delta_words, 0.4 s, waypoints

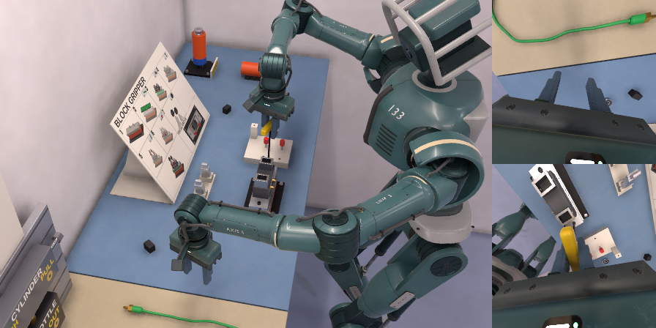R 80 951 1171, 0 100 1, -87 0 50, 15. L -95 1070 795, 1 100 0, -84 1 55, 46. Base. Camera 1161, 1 67 74, 100 -2 0

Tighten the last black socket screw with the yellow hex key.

R down 2 cw 56 close 15 L down 1 B500500500
